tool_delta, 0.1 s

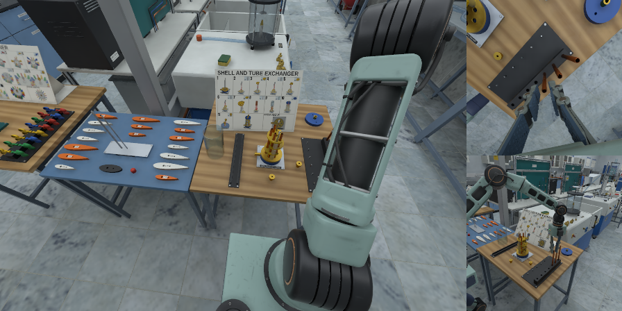R 456 526 496, 0 100 0, 59 0 81, 22. Base. Camera 704, 0 81 59, 100 0 0

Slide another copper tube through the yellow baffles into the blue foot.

R500500500500500500478
